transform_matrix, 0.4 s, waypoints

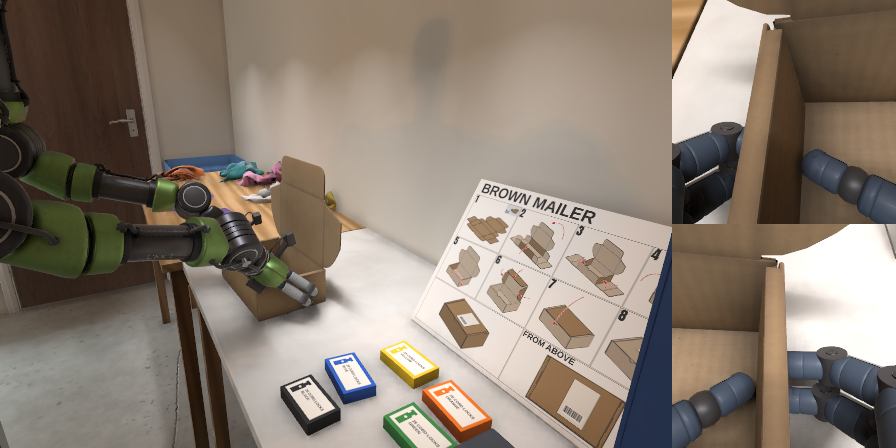R 501 -108 803, 71 -15 -69, 2 -97 23, 13, tips 0 -26 129, 12 5 131, -12 2 130. L 508 134 793, 68 21 -70, 0 -96 -28, 11, tips 0 19 127, 12 -11 132, -12 -7 130. Base. Camera 139 -773 1222, 51 80 -32, 84 -54 -1
right matrix: 0.706 0.016 0.708 0.501 0.170 -0.974 -0.148 -0.108 0.687 0.225 -0.691 0.803; gripper: 0.013; thumb: 0.000 -0.026 0.129; index: 0.012 0.005 0.131; middle: -0.012 0.002 0.130
left matrix: 0.733 0.003 0.681 0.508 -0.189 -0.960 0.207 0.134 0.654 -0.280 -0.703 0.793; gripper: 0.011; thumb: 0.000 0.019 0.127; index: 0.012 -0.011 0.132; middle: -0.012 -0.007 0.130
base: 0.000 0.000 0.000

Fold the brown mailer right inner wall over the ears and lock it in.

right matrix: 0.723 -0.025 0.691 0.473 0.010 -0.999 -0.047 -0.099 0.691 0.041 -0.722 0.838; gripper: 0.040; thumb: 0.000 -0.031 0.129; index: 0.012 0.025 0.130; middle: -0.012 0.025 0.130
left matrix: 0.719 -0.027 0.694 0.478 -0.045 -0.999 0.008 0.127 0.693 -0.037 -0.720 0.836; gripper: 0.039; thumb: 0.000 0.027 0.129; index: 0.012 -0.027 0.130; middle: -0.012 -0.027 0.131
